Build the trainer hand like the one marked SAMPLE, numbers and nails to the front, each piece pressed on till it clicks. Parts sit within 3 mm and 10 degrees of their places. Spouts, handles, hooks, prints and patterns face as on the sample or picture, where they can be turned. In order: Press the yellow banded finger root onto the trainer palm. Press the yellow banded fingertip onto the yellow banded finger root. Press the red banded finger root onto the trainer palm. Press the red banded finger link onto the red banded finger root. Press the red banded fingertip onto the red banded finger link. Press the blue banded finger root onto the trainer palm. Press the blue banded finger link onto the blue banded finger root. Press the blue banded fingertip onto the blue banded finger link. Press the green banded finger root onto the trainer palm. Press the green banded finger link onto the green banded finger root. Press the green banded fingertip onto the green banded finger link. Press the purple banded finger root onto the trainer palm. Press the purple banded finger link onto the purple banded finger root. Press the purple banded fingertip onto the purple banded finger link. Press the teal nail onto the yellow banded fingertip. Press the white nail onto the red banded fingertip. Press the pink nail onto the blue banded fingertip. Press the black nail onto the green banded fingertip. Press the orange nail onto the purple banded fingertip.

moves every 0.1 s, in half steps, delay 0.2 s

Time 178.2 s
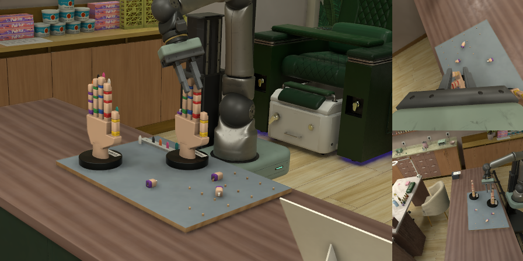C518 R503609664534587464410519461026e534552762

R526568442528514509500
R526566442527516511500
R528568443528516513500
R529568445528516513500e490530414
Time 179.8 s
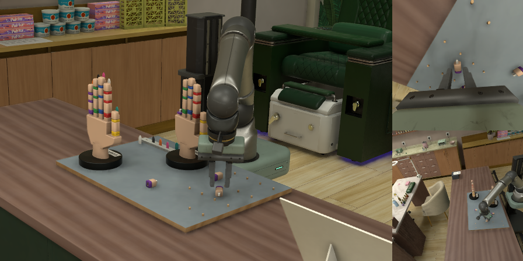C518 R520659630501598519400500505026e532575704

hold
R500512500
R500522500
R500526500502502501500
R502524501
R500516500
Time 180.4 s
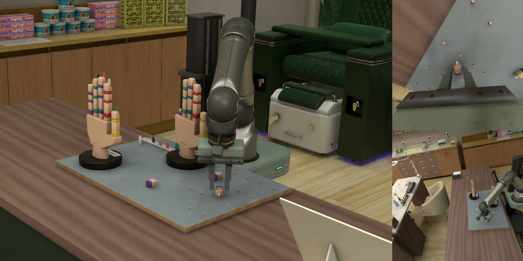C518 R520661630501598519400501505026e532576704

hold
hold
R500500500500500500474
hold
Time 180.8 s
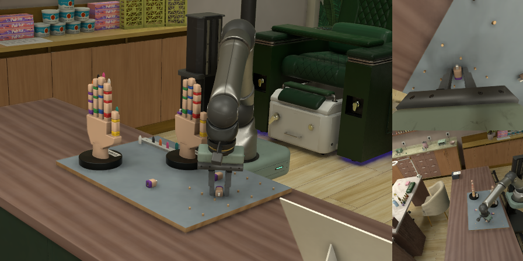C518 R520665630501598519400500506026e532577703

hold
hold
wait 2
R498484499497498500500
R493466500494496498500
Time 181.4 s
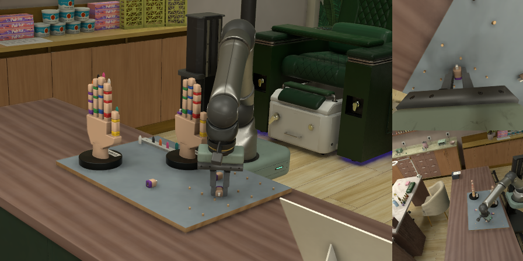C518 R520665630501598519400500506018e532577703

R474456498485494496500
R455452496476492495500
R440454500469490494500
R432458504466488495500
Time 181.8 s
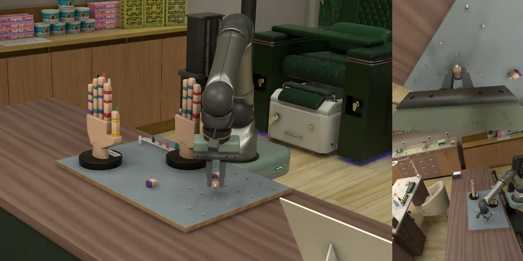C518 R516657629502599511400502502018e531574707

R430462510466488495500
R429464514465490496500
R430464522465490496500
R434464530466490495500
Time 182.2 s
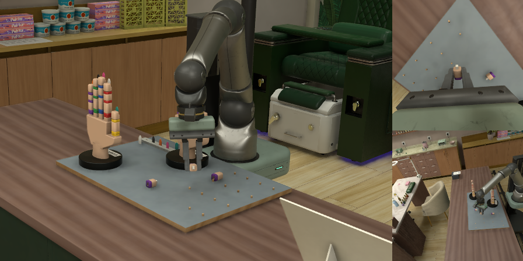C518 R501648631507599486400506492018e525565719

R439464537468490493500
R443464542466490492500
R451464548466490492500
R458466556466490492500
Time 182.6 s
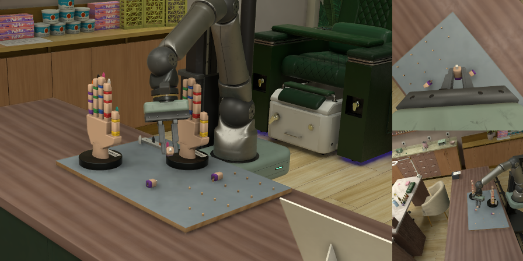C518 R487640638513591462402507483018e521559734

R467466563467488490500
R474468568468488489500
R482470570468488489500
R490470573468486489500
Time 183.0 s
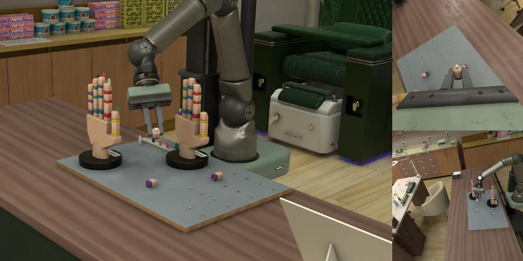C518 R478632651523577441404508473018e521555748

R500472576470484487500
R509474577470484487500
R518478579470484487500
R526480578470482487500
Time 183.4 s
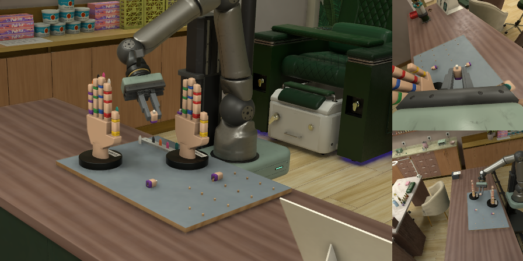C518 R477626668536558427408509462018e523554756

R536482572470482490500
R545484569470484490500
R557492558472484491500
R559498542473484492500
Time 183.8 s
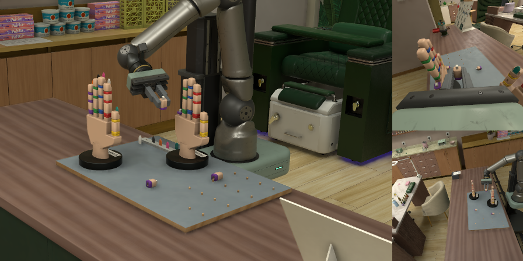C518 R483621685549536421414505449018e526553761

R543506523482488494500
R524512508492494497500
R512512501
R504508501
